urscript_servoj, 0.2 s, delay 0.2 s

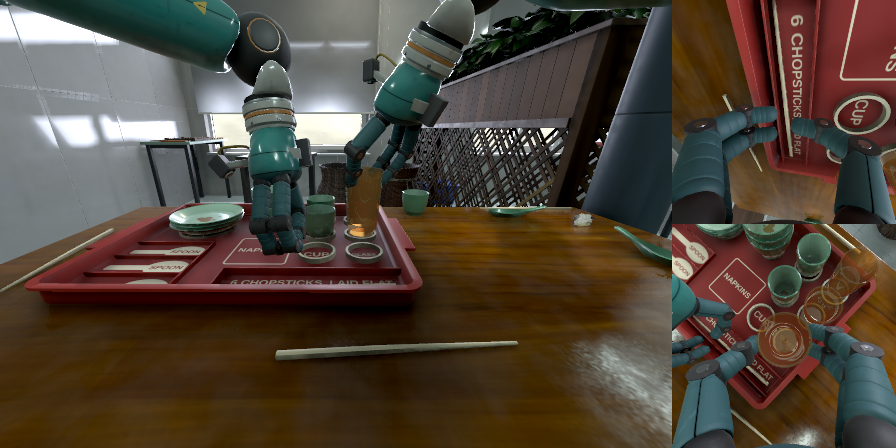R joints 99 58 -64 106 75 -67 117, 571 -47 889, 35 35 -87, 71 -70 0, 47, tips 0 -32 145, 12 32 146, -12 30 146. L joints 113 49 -90 92 -71 73 56, 482 55 808, -21 -14 -97, 97 -13 -19, 13, tips 0 16 129, 12 -14 131, -12 -14 130. Torso joints 390. Base. Head 0 21. Camera 189 0 954, 94 0 -35, 0 -100 0
servoj([1.7300, 1.0051, -1.1096, 1.8579, 1.3117, -1.1731, 2.0475]) # right
rq_move(161) # right
set_thumb([0.000, -0.032, 0.145]) # right
set_index([0.012, 0.032, 0.146]) # right
set_middle([-0.012, 0.030, 0.146]) # right
servoj([1.9644, 0.8562, -1.5654, 1.6110, -1.2400, 1.2692, 0.9802]) # left
rq_move(229) # left
set_thumb([0.000, 0.016, 0.129]) # left
set_index([0.012, -0.014, 0.131]) # left
set_middle([-0.012, -0.014, 0.130]) # left
set_torso([0.390])
set_base([0.000, 0.000, 0.0000])
set_head([-0.0016, 0.3592])

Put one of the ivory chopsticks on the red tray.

servoj([1.7146, 1.0001, -1.1174, 1.8632, 1.2796, -1.1615, 2.0687]) # right
rq_move(191) # right
set_thumb([0.000, -0.016, 0.141]) # right
set_index([0.012, 0.018, 0.143]) # right
set_middle([-0.012, 0.018, 0.143]) # right
servoj([1.9421, 1.0389, -1.5847, 1.5927, -1.2912, 1.3670, 0.4340]) # left
rq_move(230) # left
set_torso([0.391])
set_base([0.000, 0.000, 0.0003])
set_head([-0.0026, 0.3592])
